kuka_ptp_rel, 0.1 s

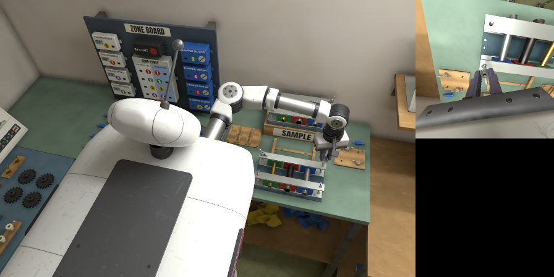R joints 3 106 94 92 74 86 -115, 593 -413 976, 0 0 -100, -36 93 0, 17. Torso joints 642. Base. Camera -246 -286 2034, 60 24 -76, 29 -95 -8

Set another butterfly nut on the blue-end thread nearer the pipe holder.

PTP_REL {A1 -0.04, A2 -0.05, A3 0.06, A4 0.05, A5 0.05, A6 -0.07, A7 0.01}
GRIP(0.0)
